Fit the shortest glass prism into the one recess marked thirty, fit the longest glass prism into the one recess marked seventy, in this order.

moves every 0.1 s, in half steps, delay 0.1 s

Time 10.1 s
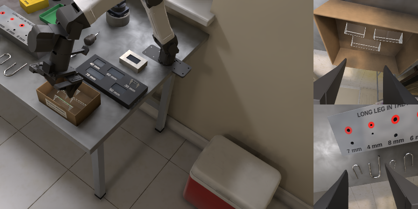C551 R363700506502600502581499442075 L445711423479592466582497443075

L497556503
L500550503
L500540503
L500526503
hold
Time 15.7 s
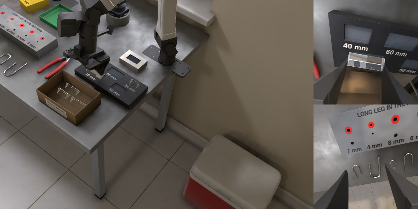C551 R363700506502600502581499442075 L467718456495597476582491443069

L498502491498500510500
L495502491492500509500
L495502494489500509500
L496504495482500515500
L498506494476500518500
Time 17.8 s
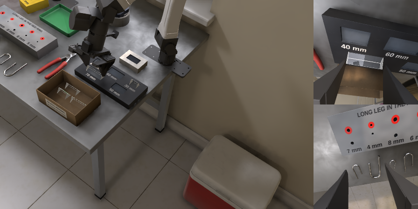C551 R363700506502600502581499442075 L467717455480592465582496443075

L496422495
L496414498
L497418500
L498428501
L501446502
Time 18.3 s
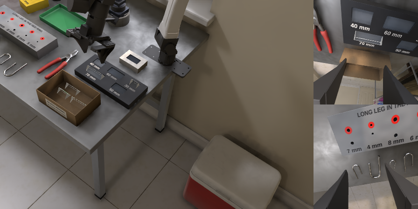C551 R363700506502600502581499442075 L467701455478591465582497443075

L500462500500498500500
L500478500
L497488500
hold
hold
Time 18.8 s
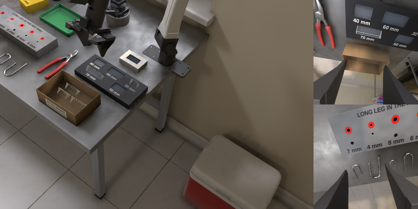C551 R363700506502600502581499442075 L467695455479591465583497444075

hold
hold
hold
hold
hold
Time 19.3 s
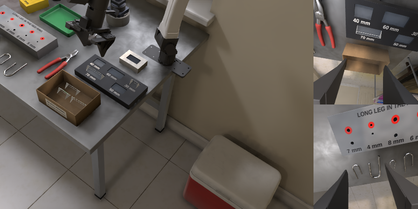C551 R363700506502600502581499442075 L467695455479591465582497444075

hold
hold
hold
hold
hold
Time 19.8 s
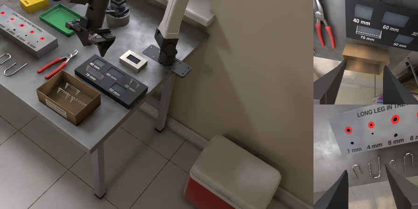C551 R363700506502600502581499442075 L467695455479591465582497444075

done
